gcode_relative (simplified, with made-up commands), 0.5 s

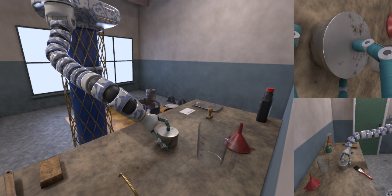R 912 -19 55, 28 67 -69, 93 -1 37, 104, tips 0 -77 147, 23 13 147, -66 39 146. Camera 1289 -483 419, -70 65 -29, 68 74 1

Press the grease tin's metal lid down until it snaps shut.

G91 G1 X0.1 Y0.8 Z-2.1 A0.0 B0.0 C0.0 S91.2
M100 (index) -5.0 -1.4 0.4
